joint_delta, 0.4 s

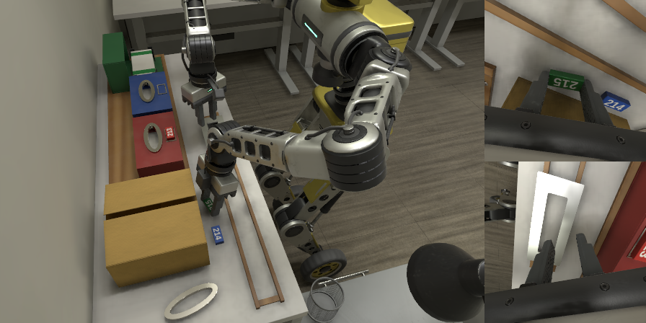R joints 100 13 -102 98 98 -79 -34, 395 11 95, 0 0 -100, 89 45 0, 31. L joints 102 52 -123 114 72 -63 -98, 442 240 17, 24 6 -97, -26 97 0, 43. Torso joints 373. Base. Camera 505 737 711, -19 -65 -74, -96 28 0

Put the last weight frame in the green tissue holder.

R504520468604477543834500 L501500500500501499499490 T498 B500500500
